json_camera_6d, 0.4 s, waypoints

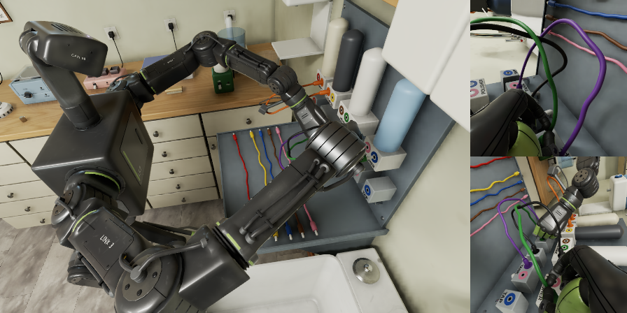R 252 12 554, 68 45 57, -12 -71 70, 0, tips 18 37 106, 19 53 108, 6 45 63, -10 43 56, -22 42 51. L 278 -66 791, 73 26 63, -13 -86 50, 0, tips 18 -36 106, 19 -51 108, 7 -45 63, -10 -43 56, -22 -42 51. Base. Camera 676, -9 -69 -72
{"right": {"position": [0.252, 0.012, 0.554], "rotation": [-0.719, 0.544, 0.432, -0.117, -0.708, 0.697], "gripper": 0.000, "thumb": [0.018, 0.037, 0.106], "index": [0.019, 0.053, 0.108], "middle": [0.006, 0.045, 0.063], "ring": [-0.010, 0.043, 0.056], "little": [-0.022, 0.042, 0.051]}, "left": {"position": [0.278, -0.066, 0.791], "rotation": [-0.670, 0.444, 0.595, -0.128, -0.859, 0.496], "gripper": 0.000, "thumb": [0.018, -0.036, 0.106], "index": [0.019, -0.051, 0.108], "middle": [0.007, -0.045, 0.063], "ring": [-0.010, -0.043, 0.056], "little": [-0.022, -0.042, 0.051]}, "base": [0.000, 0.000, 0.000]}

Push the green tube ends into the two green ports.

{"right": {"position": [0.250, 0.012, 0.553], "rotation": [-0.719, 0.545, 0.432, -0.118, -0.707, 0.697], "gripper": 0.000, "thumb": [0.020, 0.056, 0.095], "index": [0.023, 0.035, 0.095], "middle": [0.006, 0.044, 0.063], "ring": [-0.011, 0.042, 0.056], "little": [-0.021, 0.042, 0.051]}, "left": {"position": [0.276, -0.066, 0.790], "rotation": [-0.672, 0.442, 0.594, -0.126, -0.859, 0.496], "gripper": 0.000, "thumb": [0.019, -0.051, 0.099], "index": [0.022, -0.038, 0.099], "middle": [0.007, -0.045, 0.062], "ring": [-0.010, -0.044, 0.055], "little": [-0.022, -0.042, 0.051]}, "base": [0.000, 0.000, 0.000]}
